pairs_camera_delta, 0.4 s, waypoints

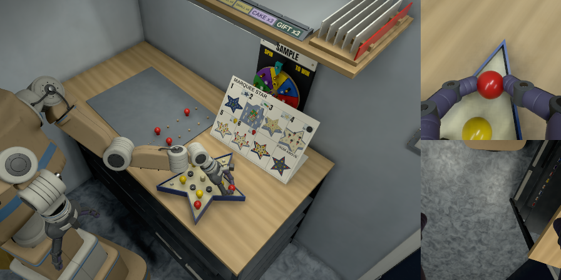R -336 250 818, -1 63 77, 41 -70 58, 126, tips 0 -74 146, 0 74 147. L 83 187 1266, 55 58 60, -13 77 -63, 20, tips 0 18 144, 0 -18 145. Base. Camera 1158, 1 -64 -77

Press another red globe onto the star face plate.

R: position x=+4 y=-1 z=+1 rotation rx=-0.1 ry=-0.1 rz=+0.1 | L: position x=-1 y=-4 z=-3 rotation rx=-0.1 ry=-0.9 rz=+0.7 grip=-15 thumb thumb_x=+0 thumb_y=-40 thumb_z=-27 index index_x=+0 index_y=+55 index_z=-45 | base forward=+0 left=+0 turn_left=+0.0
